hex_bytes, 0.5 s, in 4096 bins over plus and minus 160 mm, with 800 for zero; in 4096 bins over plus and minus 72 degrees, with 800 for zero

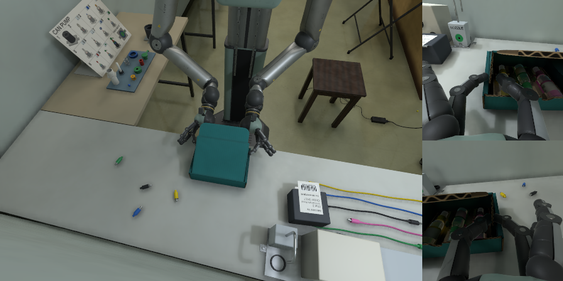R -81 757 440, -22 25 -94, -97 0 23, 0, tips 0 -9 145, 23 79 145, 0 7 146, -23 84 143. L 113 758 404, -21 27 -94, -98 0 22, 13, tips 0 16 145, 23 -103 129, 0 -15 146, -23 -100 132. Base. Camera 837, -4 86 52, 100 4 0

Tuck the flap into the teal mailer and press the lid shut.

800800800800800800FFF80080080080080080080080080080080080083D85B48D7B97D78F0E55800800800800800800800800800800800800800800800
